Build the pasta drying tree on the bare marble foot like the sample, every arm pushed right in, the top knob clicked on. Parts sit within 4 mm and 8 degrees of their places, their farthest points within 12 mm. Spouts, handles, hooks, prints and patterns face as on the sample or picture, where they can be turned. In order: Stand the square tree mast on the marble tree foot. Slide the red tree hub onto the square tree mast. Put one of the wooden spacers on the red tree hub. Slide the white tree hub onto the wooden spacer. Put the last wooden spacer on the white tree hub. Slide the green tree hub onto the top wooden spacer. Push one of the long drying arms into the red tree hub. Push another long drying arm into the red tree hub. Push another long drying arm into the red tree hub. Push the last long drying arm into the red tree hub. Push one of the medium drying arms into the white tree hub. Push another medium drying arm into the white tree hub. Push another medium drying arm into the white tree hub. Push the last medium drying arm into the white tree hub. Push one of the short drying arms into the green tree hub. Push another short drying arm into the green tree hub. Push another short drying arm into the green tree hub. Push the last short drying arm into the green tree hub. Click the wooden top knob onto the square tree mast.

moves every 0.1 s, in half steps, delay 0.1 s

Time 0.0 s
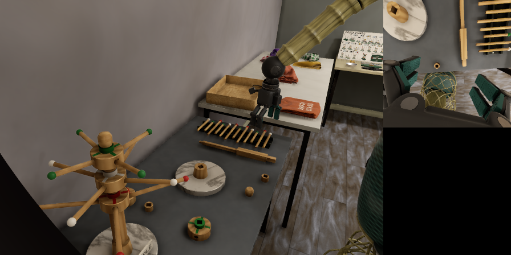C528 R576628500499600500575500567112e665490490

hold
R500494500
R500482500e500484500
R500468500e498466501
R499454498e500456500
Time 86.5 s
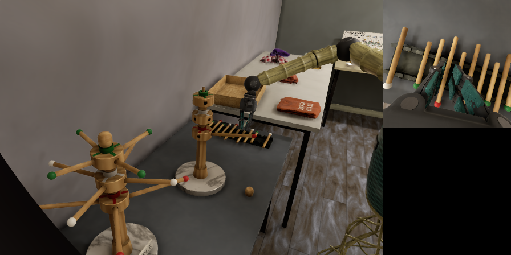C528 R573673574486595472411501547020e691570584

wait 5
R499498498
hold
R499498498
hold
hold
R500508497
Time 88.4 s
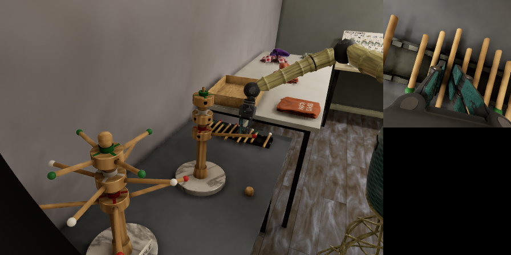C528 R573681574485595473412500547020e689573584

R500500497500500500480
hold
hold
hold
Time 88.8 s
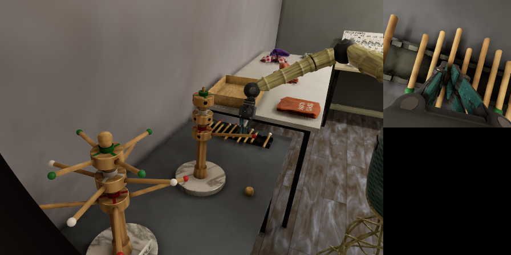C528 R573681574485595473412500547011e689573584

hold
hold
R502490499
R498480497
R492464489e500492500
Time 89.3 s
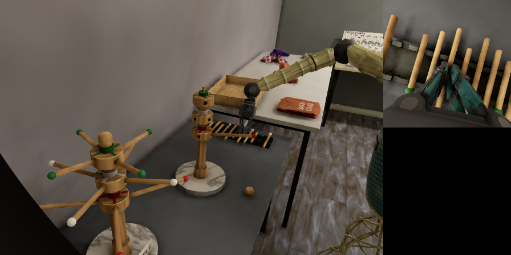C528 R573681574485595473412500547010e689573584

R481450477502498499500e494488499
R467438462503496498500
R455432448503496498500
R448430439503494498500
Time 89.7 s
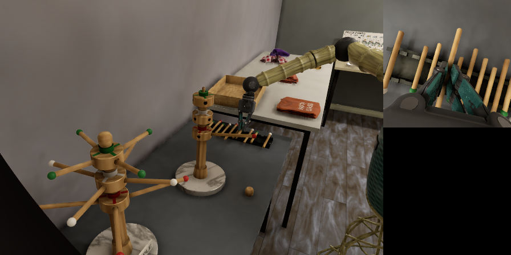C528 R569671569486595473411500545010e688570584

R442432431502494499500
R441432429503494498500e442468488
R440432430504494499500
R438432431506494498500
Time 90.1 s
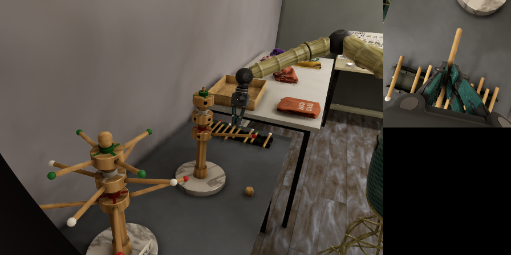C528 R555654553489596476409500541010e673559581

R438434431506492498500e428460476
R437434430506494498500e426462472
R438438431508496497500e425458468
R436438428508498497500e421458463
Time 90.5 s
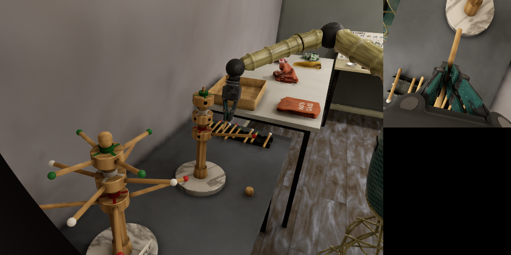C528 R543641539491597479407500537010e661552577

R437444427506500498500e426464462
R444450432504500499500e434470464
R455458441503500498500
R468470456
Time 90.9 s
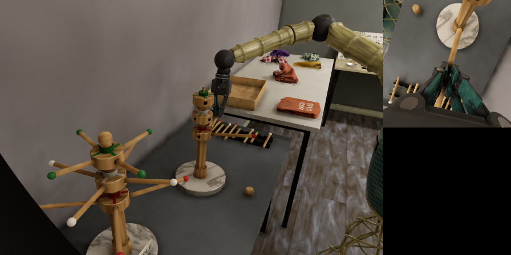C528 R529629524493599484407500536010e645544568

R478480474
R489492485
hold
hold
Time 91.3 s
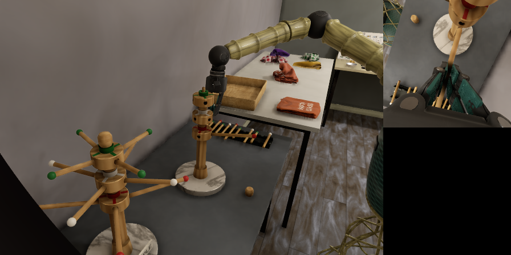C528 R524624517494599485407500536010e638540564

hold
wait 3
R501500502
hold
hold
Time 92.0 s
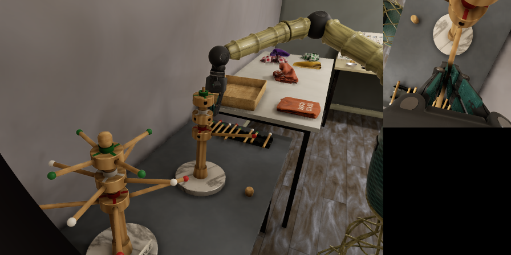C528 R524624517494599485407500536010e639541564

hold
R499500496503500500500
R497500490
R495500486
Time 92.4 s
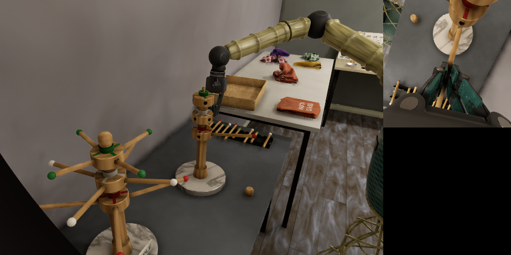C528 R524625517494599485407499536010e638540564

R494500485
R493500483
R492500481e485504493
R493502480e486506495
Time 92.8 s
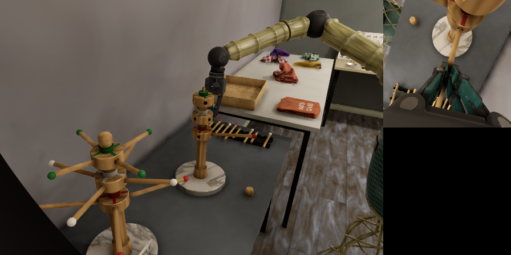C528 R523625513494599486407499536010e636539563

R494502482
R493502483
R493502483
R495502484
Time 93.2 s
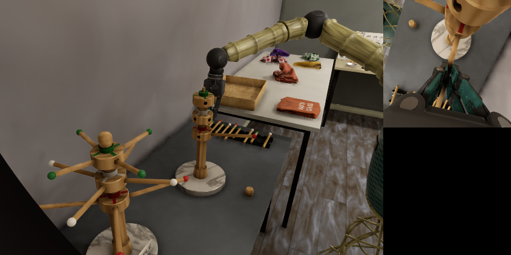C528 R521625510494599486407499536010e634540561

R495500486
R498500494
hold
R501502502
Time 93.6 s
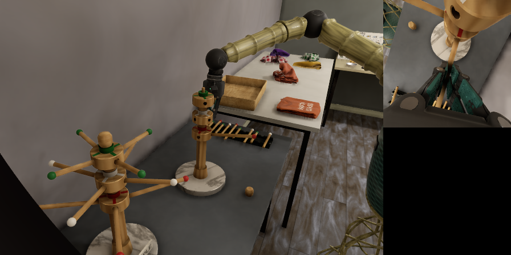C528 R521625508494599486407499536010e632539560

R504502505
hold
hold
hold
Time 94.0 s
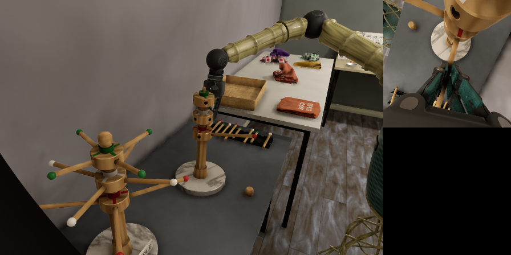C528 R521626509493599485407499536010e633540561

R500500500502500499523
hold
hold
hold
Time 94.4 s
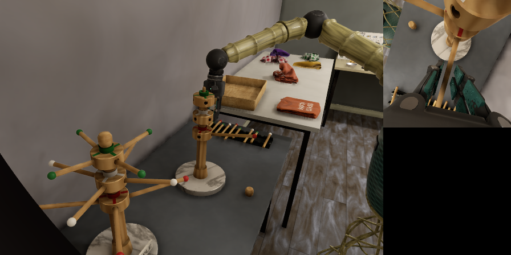C528 R521626509494599486407499536034e633540561

R499498498
R500490503
R503480508
R507468517e517494507
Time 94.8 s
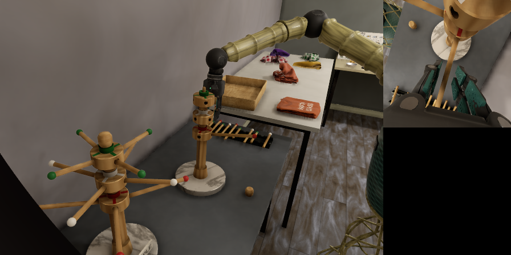C528 R521624509494599486407499536033e633539561

R512460531e527494513
R522464551497502500500e542494521
R530472572497504500487e554498527
R539490588497504502500e563514536
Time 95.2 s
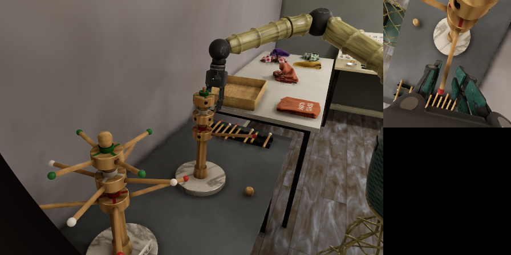C528 R525617518494599485407500537033e639538563

R543510597497504502500e568524540
R546534598494506502500e567532538
R544550592494506502500e562538534
R542562586494504502500e557542531
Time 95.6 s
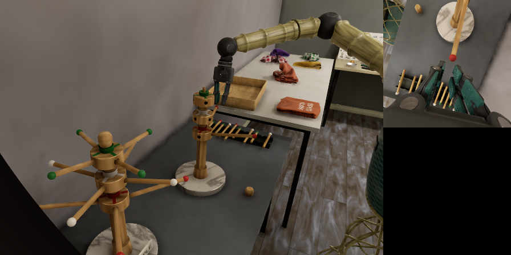C528 R534621539491598481409500541020e654542572

R541570581494504502500e553548529
R539578575494506502500e550550525
R540584572495504504500e545550522
R538586566495504504500e540548518
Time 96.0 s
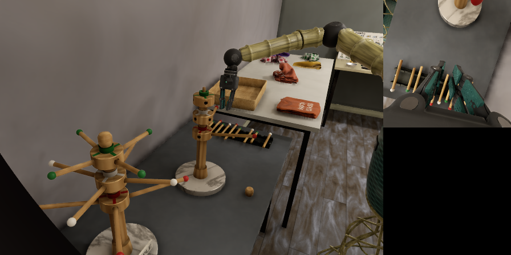C528 R544637557489597477410500544020e666553578

R538588563497504502500e536550516
R537590562497504502500
R536590560497502502500
R533586555497502502500
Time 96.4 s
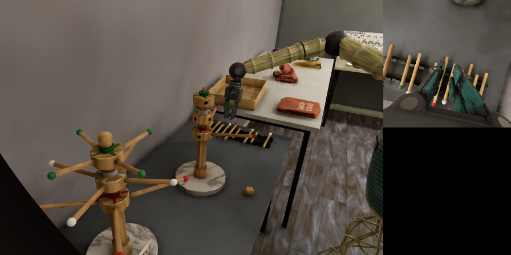C528 R552657572486596474411500546020e673564582

R527574544
R519552530e512530503
R513532518
R506516508
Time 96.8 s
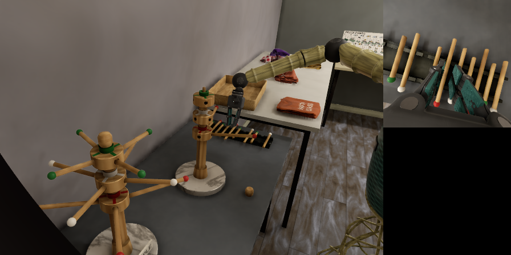C528 R557672581486595473412500547020e677572583

hold
hold
hold
hold
hold
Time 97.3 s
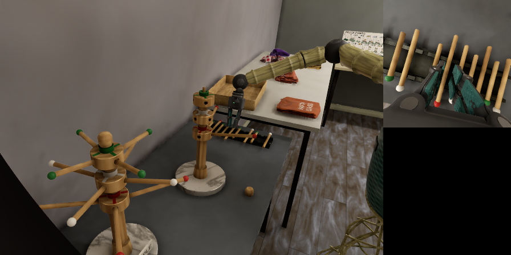C528 R558673581486595473412500547020e677573583

R500508497
R502518499
R500528500
R498534501
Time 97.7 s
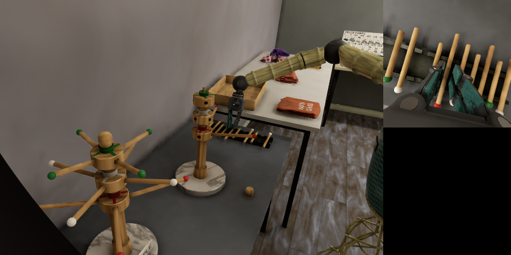C528 R558676581486595473412500547020e676573583

R500528500
R502518499
R500508497
R499502498
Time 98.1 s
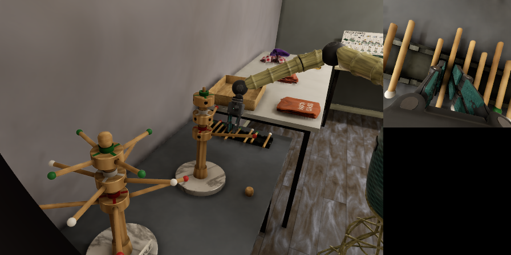C528 R558681581486595473412500547020e675576583

hold
R499498498500500500480
hold
hold
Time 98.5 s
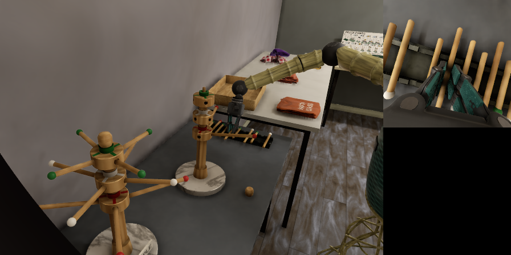C528 R558682581486595473412500547011e674576583

hold
hold
hold
R500490500
R498478497500502500500
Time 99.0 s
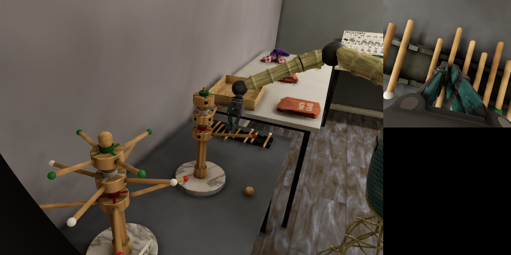C528 R558681581486595473412500547010e674576583

R489464491500512500500
R474452484502522499500e494480499
R451444474502534499500
R434444459502546499500
